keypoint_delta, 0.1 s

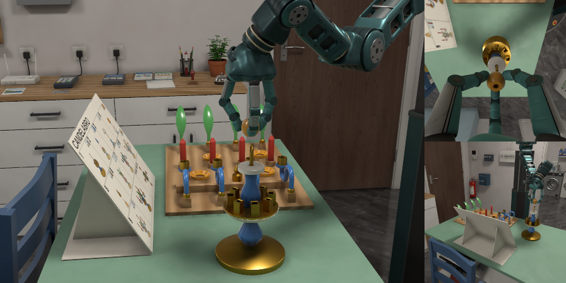R 71 280 913, -1 100 -1, 91 0 -42, 29, tips 0 -22 152, 20 12 152, -20 11 152. Base. Camera 571, 0 32 95, 100 1 0

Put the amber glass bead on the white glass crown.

R505505496515500495487500507t500518491i479488488m522487488 B500500500
